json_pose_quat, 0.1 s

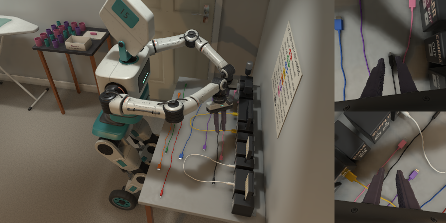R 572 -89 119, 15 -25 -96, -85 -52 0, 26. L 572 260 59, 0 29 -96, 100 0 0, 25. Base. Camera 535 -1110 1159, -18 72 -68, 98 22 -2
{"right": {"position": [0.572, -0.089, 0.119], "rotation": [0.071, 0.863, -0.484, 0.128], "gripper": 0.026}, "left": {"position": [0.572, 0.260, 0.059], "rotation": [0.105, -0.698, -0.701, -0.103], "gripper": 0.025}, "base": [0.000, 0.000, 0.000]}

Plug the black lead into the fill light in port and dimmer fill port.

{"right": {"position": [0.572, -0.101, 0.117], "rotation": [0.080, 0.825, -0.547, 0.122]}, "left": {"position": [0.571, 0.260, 0.060], "rotation": [0.103, -0.699, -0.700, -0.104]}}
